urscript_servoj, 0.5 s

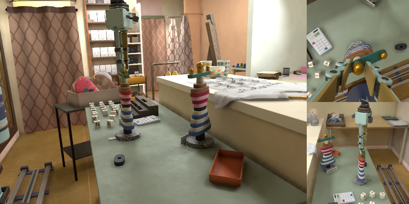R joints 18 34 109 0 37 -165, 713 -223 348, 0 0 -100, -54 -84 0, 37. Torso joints 254. Base. Camera 503 -1323 416, 29 93 -22, 95 -31 -4
servoj([0.3157, 0.5930, 1.9059, -0.0011, 0.6421, -2.8876])
rq_move(202)
set_torso([0.254])
set_base([0.000, 0.000, 0.0000])

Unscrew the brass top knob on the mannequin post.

servoj([0.3153, 0.5897, 1.9055, -0.0011, 0.6456, -2.1225])
